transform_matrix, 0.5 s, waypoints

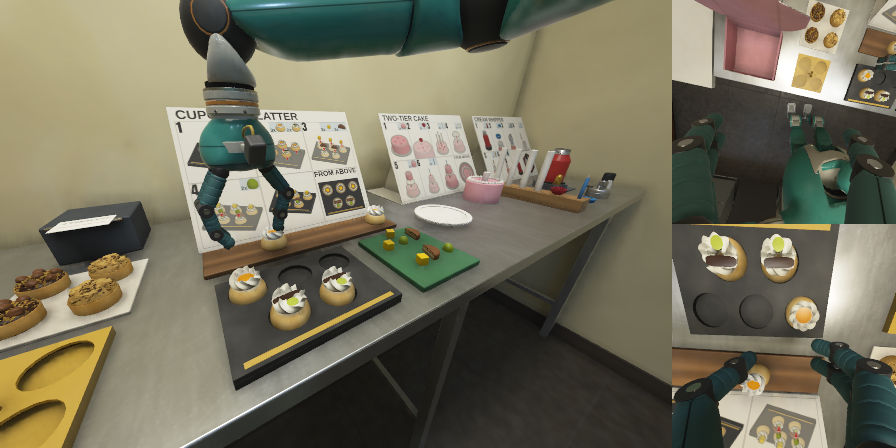R 489 -154 93, 0 1 -100, 4 100 1, 59, tips 0 -39 146, 12 38 147, -12 37 147. L 382 215 412, -1 -1 -100, 0 -100 1, 126, tips 0 75 145, 12 -74 147, -12 -74 147. Base. Head -39 24. Camera 179 -59 234, 71 -58 -41, -63 -77 0
right matrix: -0.999 0.043 -0.005 0.489 0.043 0.999 0.007 -0.154 0.005 0.006 -1.000 0.093; gripper: 0.059; thumb: 0.000 -0.039 0.146; index: 0.012 0.038 0.147; middle: -0.012 0.037 0.147
left matrix: 1.000 0.000 -0.005 0.382 0.000 -1.000 -0.006 0.215 -0.005 0.006 -1.000 0.412; gripper: 0.126; thumb: 0.000 0.075 0.145; index: 0.012 -0.074 0.147; middle: -0.012 -0.074 0.147
base: 0.000 0.000 0.000
head: -0.687 0.420

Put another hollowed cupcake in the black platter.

right matrix: -0.928 0.373 0.001 0.562 0.373 0.928 0.000 -0.216 -0.001 0.000 -1.000 0.080; gripper: 0.060; middle: -0.012 0.038 0.147
left matrix: 1.000 0.000 -0.006 0.382 0.000 -1.000 -0.005 0.215 -0.006 0.005 -1.000 0.412
